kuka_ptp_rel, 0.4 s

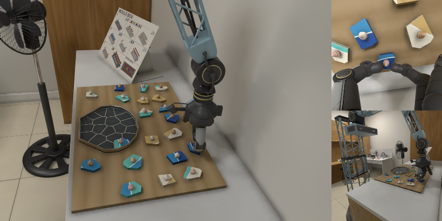R joints -1 80 -4 75 10 25 -81, 798 -27 37, 1 0 -100, 32 95 1, 16, tips 0 -21 157, 30 123 158, 0 19 160, -30 123 159. Torso joints 873. Base. Camera 441 -645 615, 30 78 -54, 94 -32 6

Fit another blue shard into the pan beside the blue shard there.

PTP_REL {A1 0.04, A2 0.56, A3 0.05, A4 -0.54, A5 -0.06, A6 -0.02, A7 0.07}
GRIP(6.5)
SET_thumb({thumb_x 0.0, thumb_y 1.5, thumb_z 0.0})
SET_middle({middle_x 0.0, middle_y -3.9, middle_z 0.0})
